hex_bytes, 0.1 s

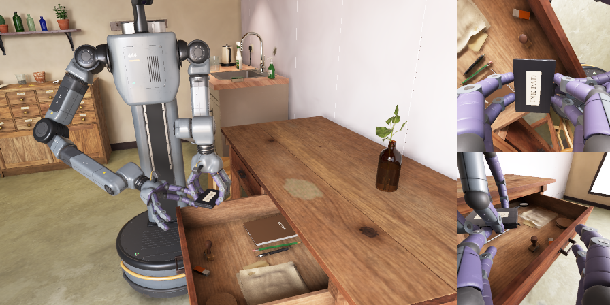R -198 600 1002, 80 35 -49, -52 -1 -86, 151, tips 21 -87 176, 22 87 176, -22 87 176, -22 -87 176. L -100 575 1051, 0 100 0, -92 0 39, 67, tips 22 43 175, 22 -44 174, -22 -44 174, -22 42 174. Camera 765, -2 36 93, 100 5 0

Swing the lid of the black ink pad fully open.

80B8017FD800800800000800800800800800800800800800800800800800800800800800800A87800800800800800800800800800800800800
